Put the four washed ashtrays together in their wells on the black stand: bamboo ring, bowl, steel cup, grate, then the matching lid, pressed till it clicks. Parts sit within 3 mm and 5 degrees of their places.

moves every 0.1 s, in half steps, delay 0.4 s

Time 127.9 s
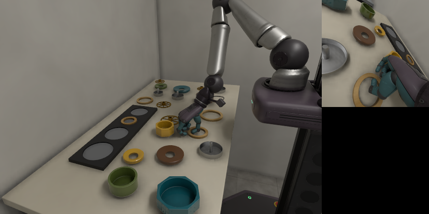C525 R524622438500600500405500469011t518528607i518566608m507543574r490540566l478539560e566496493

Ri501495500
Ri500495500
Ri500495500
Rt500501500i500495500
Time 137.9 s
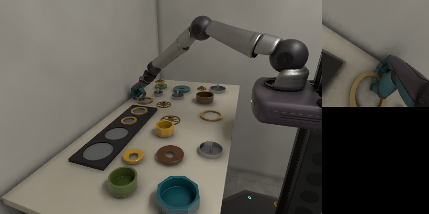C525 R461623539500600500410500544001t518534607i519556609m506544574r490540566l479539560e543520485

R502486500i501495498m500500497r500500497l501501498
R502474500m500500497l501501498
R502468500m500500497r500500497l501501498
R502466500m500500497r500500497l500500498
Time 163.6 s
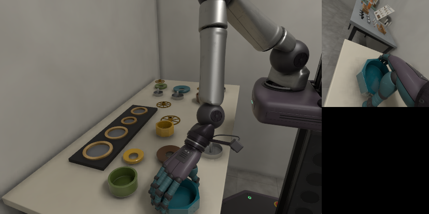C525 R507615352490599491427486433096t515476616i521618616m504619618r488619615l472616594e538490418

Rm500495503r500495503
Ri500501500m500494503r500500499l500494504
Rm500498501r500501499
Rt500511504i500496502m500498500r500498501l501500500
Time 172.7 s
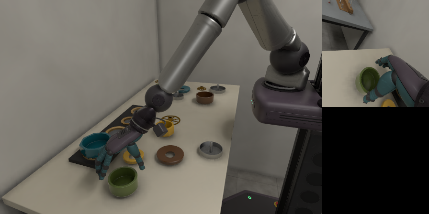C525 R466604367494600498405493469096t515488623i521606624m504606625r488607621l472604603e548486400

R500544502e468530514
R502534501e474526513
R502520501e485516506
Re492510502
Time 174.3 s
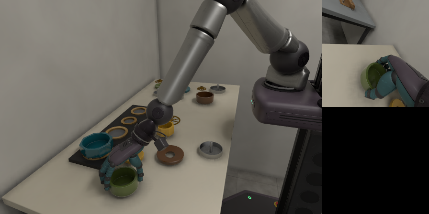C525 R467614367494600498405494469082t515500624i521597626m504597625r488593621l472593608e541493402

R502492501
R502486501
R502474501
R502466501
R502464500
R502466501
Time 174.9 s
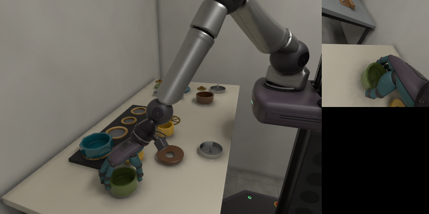C525 R467614368494600498405494469081t515501624i521596626m504597625r487593622l472594608e542492402

hold
R502484501
hold
hold
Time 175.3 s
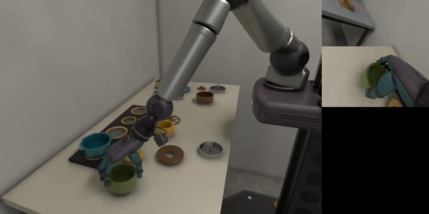C525 R467610368494600498405493469081t515501624i521596626m504597625r487593622l472594608e544489401

Rr501498500
hold
R503494503
R502480518
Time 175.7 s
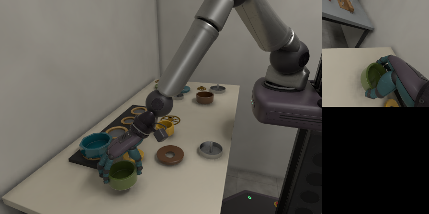C525 R467608367494600498405494469081t515501624i521596626m504597625r487593622l472594608e545488401

R502464541500504502500
R503458578500506502500
R503464611500510500500
R503476635500512500500
R501486646500516500500
R502494650500518500500
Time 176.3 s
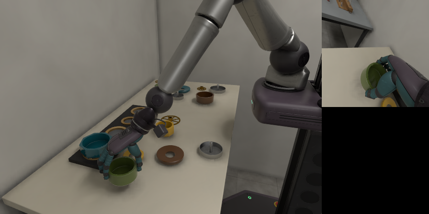C525 R466604372493600498405493470081t515501624i521596626m504597625r488593622l472594608e547485405

R502498650500518500500
R504500649500520500500
R503500652500520500500
R504500649500522500500
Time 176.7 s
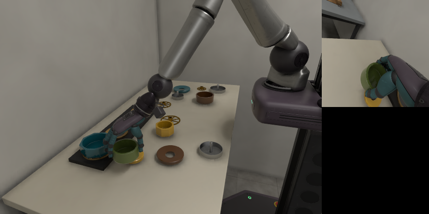C525 R466602396493600499403493479081t515501624i521596626m504597625r488593622l472594608e546481421

R502500650500522500500
R502502650500522500500
R503502652500524502500
R503502652500522502500
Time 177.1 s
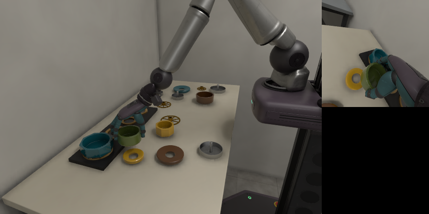C525 R466602420493600499401493490081t515501624i521596626m504597625r488593622l472594608e546480437

R504500649500522502500
R503500652500522500500
R502500650500520500500
R502502650500520500500
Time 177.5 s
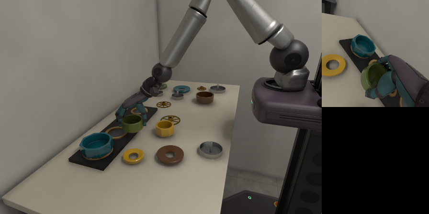C525 R466603440493600500400493500081t515501624i521596626m504597625r488593622l472594608e548481450

R502504650500518502500
R503508646500516502500
R503510637500514502500
R503516613500510500500
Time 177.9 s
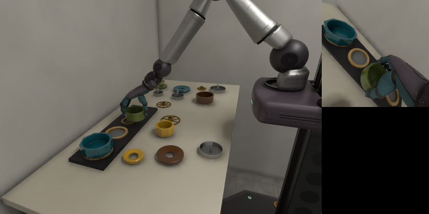C525 R466603463493600501401493511081t515501624i521596626m504597625r488593622l472594608e551483462

R503520586
R502516551500504500500
hold
hold
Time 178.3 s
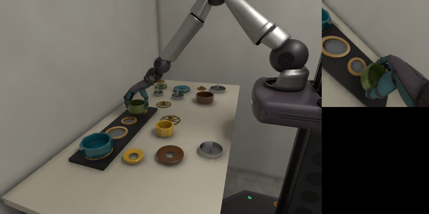C525 R466605485493600501402492519081t515501624i521596626m504597625r488593622l472594608e554488474

hold
Rt502529498
hold
hold
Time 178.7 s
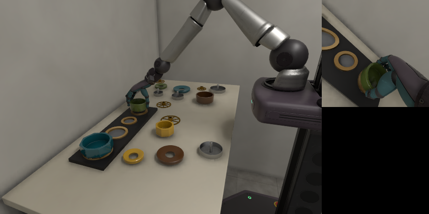C525 R466608491493600501402493521081t515501624i521596626m504597625r488593622l472594608e554491478

R502500501
R503502503
R503506503
R502510501
R502512500
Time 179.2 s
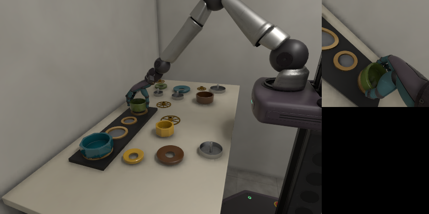C525 R466608491493600501402493521081t515501624i521596626m504597625r488593622l472594608e554491478

R502512500
R502508500
hold
hold
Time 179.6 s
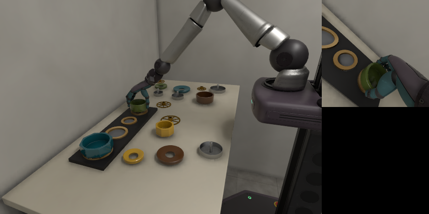C525 R466609492493600501402493521081t515501624i521596626m504597625r488593622l472594608e554492479

hold
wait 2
R500500500t500522500i499490501m501494500r500498500
Rt500507500i500496500m500498500r500499500
R500498498t500499500i500501500m500501500r500501500l500501500
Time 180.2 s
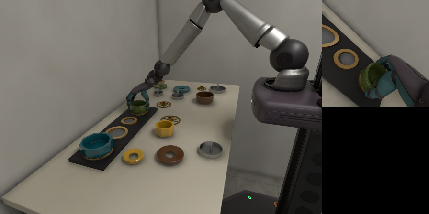C525 R466611492493600501402493521081t515501624i521597626m504597625r488593622l472594608e553493479

Rt500497500i500503500m500503500r500504500l500503499
R502492500t500496500i500504500m500505500r500505500l500505498
R504470499t500490499i500508499m500509500r500510500l500508496
R507448502t500492499m500504500l500507497
R520440505500502500500t500495500i500502500
R540446513500504500500t500496499i500502499m500504499r500507498l500506496
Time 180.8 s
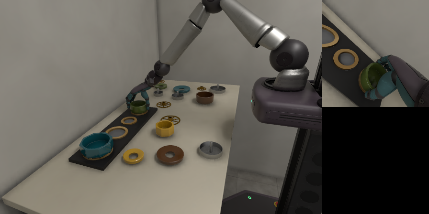C525 R466611491493600501402493521088t515497624i521600625m504600625r487596622l472596607e553493479

R576464524500510500500t500492496i500506496m500508496r500509496l500506496
R608478535500518500500i500509496m500507497l500507495
R632490543500524498500r500504498
R645496546500530498500
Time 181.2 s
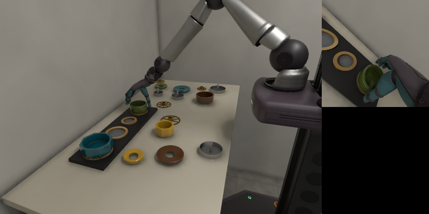C525 R468603492493600502403493522096t515488623i521605624m504605625r487605621l472603603e557487477

R650500547498534499500l500501500
R652502549498536499500i500503498
R652502549498538499500t500500499
R652500547500538498500e578470507
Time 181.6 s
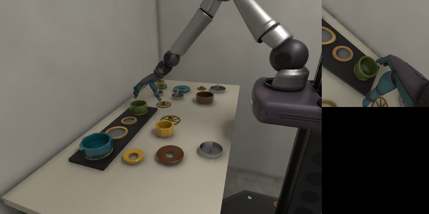C525 R483600497493600502405493530096t515481619i521611622m504612622r487613618l472610598e568480479

R654502546500538498500e578474505
R652502547500538498500e578476505
R652504547499536496500e580482505
R652504547499534496500e581484505
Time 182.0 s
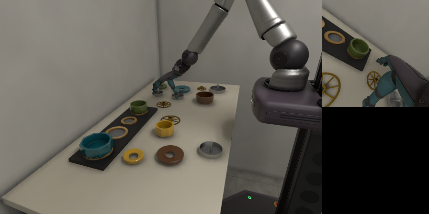C525 R506601505494600502413493548096t515482619i521611622m504612622r487613618l472610598e581475481

R647506546500532498500
R641510543500528498500
R616516537500520498500
R589522527500514498500
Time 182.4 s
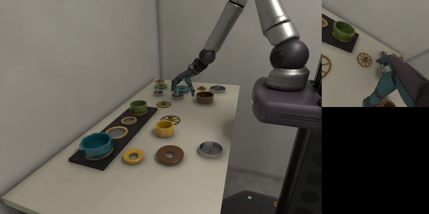C525 R530601513495600503424494565096t515482619i521610622m504612622r487613618l472610598e594472482

R553518516
hold
R511504501
hold
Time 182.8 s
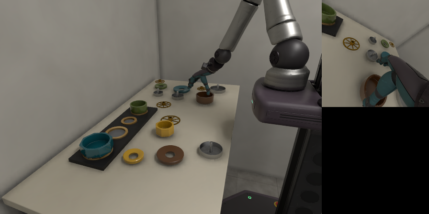C525 R551603519497600503434495575096t515482619i521610622m504612622r487613618l472610598e605472485

hold
hold
hold
hold
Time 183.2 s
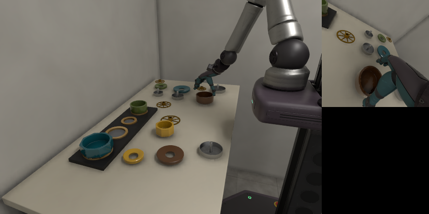C525 R555605521497600503436496577096t515482619i521610622m504612622r487613618l472610598e607473486

hold
R500500498
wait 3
R501512498
R501526498
R501540498
R501546498
R501542498
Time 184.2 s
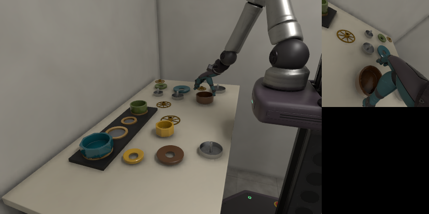C525 R555605521497600504436496576096t515482619i521610622m504612622r487613618l472610598e607474486

R501534498
hold
R500510500
Ri500504497
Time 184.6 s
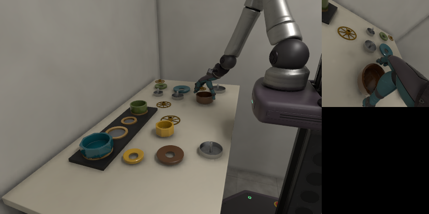C525 R555612521497600503436496576096t515482619i521610622m504612622r487613618l472610598e606479492

R501502498t500503502i500495502m500495503r500495503l500492505
hold
Rt500504502i500495502m500495502r500495503
Rt500504502m500494501r500495501
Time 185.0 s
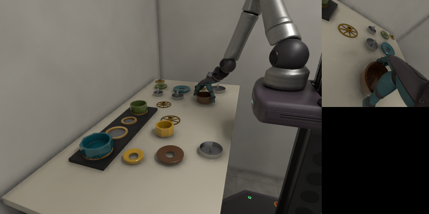C525 R555615521497600504436495576096t515482619i521612622m504612622r487613618l472610598e605481494

Rt500503502m500495500r500495501
Rt500498499m500494500r500494500
Rm500495500r500495500l500504498
Rm500494500r500495500
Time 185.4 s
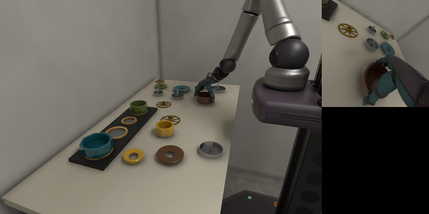C525 R555615521497600504436495576096t515485621i521606624m504606625r487607621l472602603e605481495

Rt501507503m500499500
Rt501521508i500493502m500497500r500498500l500499501
Rt501532510i500487504m500494501
Rt501538508i499482505m500490501r500495501l500498501
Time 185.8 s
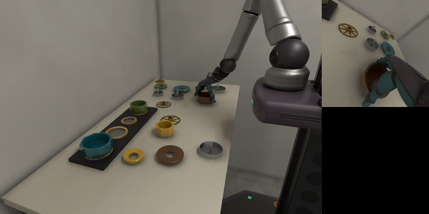C525 R555615521497600503436496577096t515478618i521607624m504600625r487599622l472606601e605481494

Rt500534507i499481505m500489501r500494501
Rt500530505m500488500r501493501
Rl500501499
R500496498
R500488498
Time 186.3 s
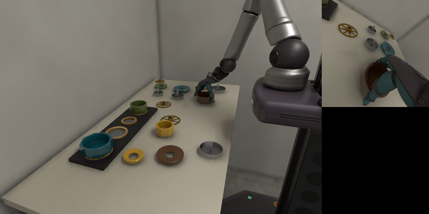C525 R555614521497600503436496577096t515487623i521606624m504601625r487599622l472604602e605481494

R500478498
R500468500
R502466500t498528504r501494501l500501500
R502466500
R501476498
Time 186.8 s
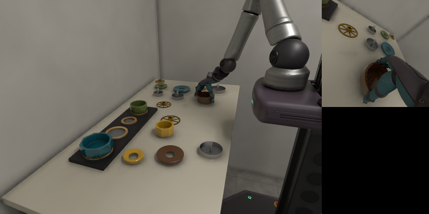C525 R555614520497600503436496576096t515488623i521605624m504600625r487598622l472605601e605480493

Rt499527505i499483504l500498501
hold
hold
Rm501489500l500501499
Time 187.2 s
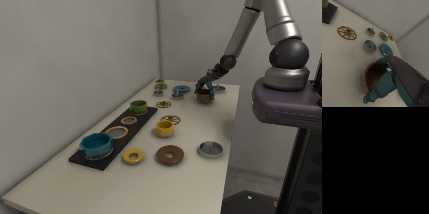C525 R555609521497600503436496576096t515488623i521604625m504600625r487598622l471606601e606476489

hold
R497494497
R479490483500498500500t499528505r500495500l500501499
R454484464500494500500
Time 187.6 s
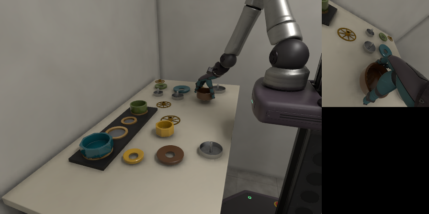C525 R555608520497600503436496577096t514486622i521604625m504600625r487598622l472605602e606476489

R424482443500490500500e438486476
R401482426500488500500r501494501e420486470
R388484414500484500500e411490466
R381486410500482500500e405492460
R380488408500480500500
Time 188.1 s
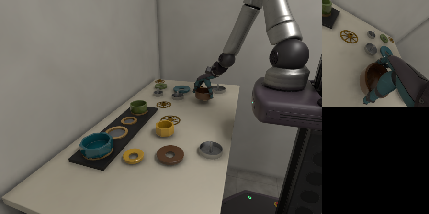C525 R550607517497600503434496575096t514487623i521604625m504599625r487597622l471605601e601474487

R380488408500478502500
R380488408500478502500
R380488408500476502500
R380488408500476500500
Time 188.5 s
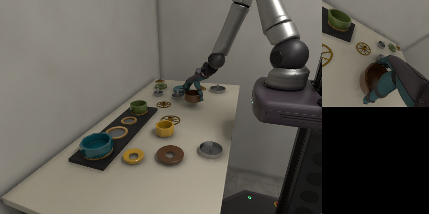C525 R529605502497600503427496568096t514487622i521604625m504599625r487597622l471606601e587473481

R380488408500474500500
R381488410500474500500t499525505m500489501
R381488410500474502500e433512447
R381488410500474502500e435516444
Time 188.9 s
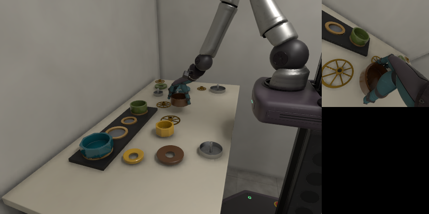C525 R510604488496600503419495558096t514487622i521604625m504599625r487597622l471606601e574473474

R380488408500474502500
R380488408500474502500i499485503m501491500r500496500
R380488408500476502500
R379488411500476502500
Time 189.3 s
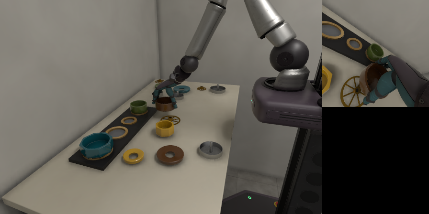C525 R492602474496600502411495546096t514485622i521603625m504598626r487597622l471606601e563474465

R381488412500478500500
R381492412500480500500t499525505i499488503m500489500r501494501
R381494410500480502500
R383504412500482502500
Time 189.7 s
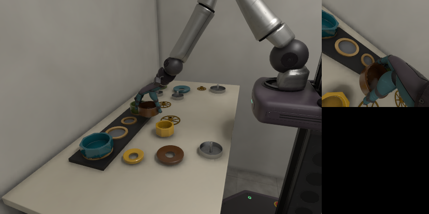C525 R475601462495600502407495536096t514486622i521602625m504599626r487597622l471606601e553477452

R392514415501484504500i499484504m500490500r501495500
R418528434
R444536456500494502500
R472530480
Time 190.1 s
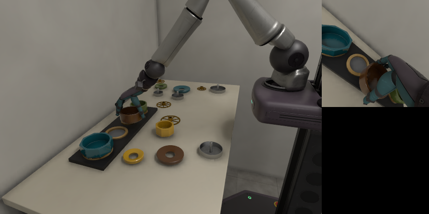C525 R456602448496600501403496525096t514486622i521604625m504599626r487597622l471606601e542484429

hold
hold
hold
hold
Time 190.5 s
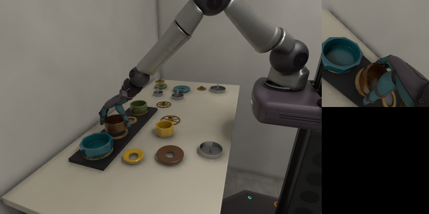C525 R445607440495600501402495521096t514486622i521603625m504599626r487597622l471606601e535495416

hold
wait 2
R505496503
hold
hold
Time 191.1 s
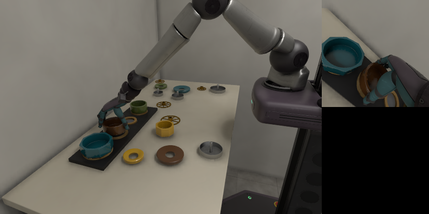C525 R444608439495600501402495521096t514486622i521603625m504599626r487597622l471606601e535496417

Rr501494501
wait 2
R505498503
R505502505
R505506505
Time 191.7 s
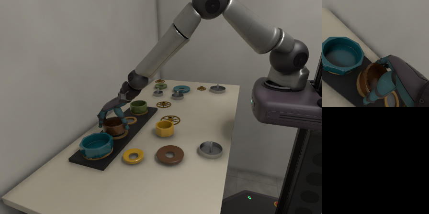C525 R445608439495600501402495521096t514486622i521603625m504599626r487597622l471606601e535495417

R503510505
R503512503
R502512501
hold
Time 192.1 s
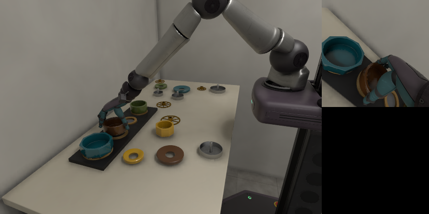C525 R445608440495600501402495521096t514486622i521603625m504599626r487597622l471606601e535495418

hold
hold
hold
R502498500
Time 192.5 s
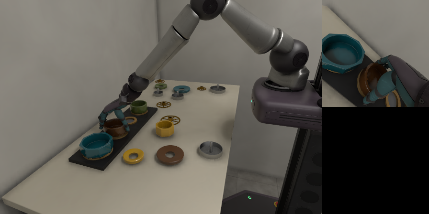C525 R445611440495600501402495521096t514486622i521603625m504599626r487597622l471606601e534496420

R502500500t500519505i499488503m500492501r501496500
Rt500506502i500496501m500497500r500499500
R504498499t500500499i500501500m500501500r500501500l500501499
R504496499t500499499i500503499m500504500r500503500l500503498
R504490499t500498498i500506498m500505500r500504500
R505470503i500505498l500499501e510494467
